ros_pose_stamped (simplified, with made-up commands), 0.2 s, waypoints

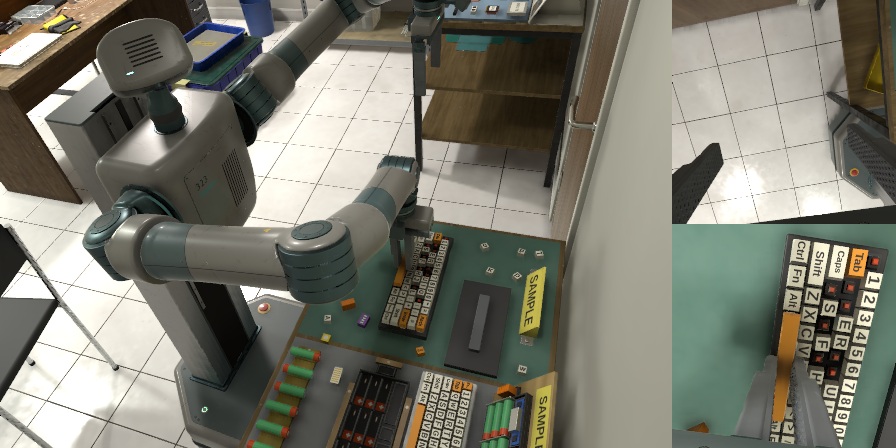R 502 74 51, 0 0 -100, 100 4 0, 15. L 443 506 268, 0 0 -100, 0 -100 0, 128. Base. Camera 768 -665 972, -35 62 -70, 92 38 -13
right_pose: {position: {x: 0.5019, y: 0.0741, z: 0.0513}, orientation: {x: -0.693, y: -0.721, z: -0.001, w: 0.001}}
right_gripper: {position: 0.0150}
left_pose: {position: {x: 0.4432, y: 0.5056, z: 0.2681}, orientation: {x: -1.000, y: 0.000, z: 0.001, w: 0.000}}
left_gripper: {position: 0.1280}
base: {forward: 0.0000, left: 0.0000, turn_left: 0.000}

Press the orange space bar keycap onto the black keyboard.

right_pose: {position: {x: 0.5022, y: 0.0738, z: 0.0513}, orientation: {x: -0.693, y: -0.721, z: -0.001, w: 0.001}}
right_gripper: {position: 0.0117}
left_pose: {position: {x: 0.4433, y: 0.5060, z: 0.2679}, orientation: {x: -1.000, y: 0.000, z: 0.002, w: 0.000}}
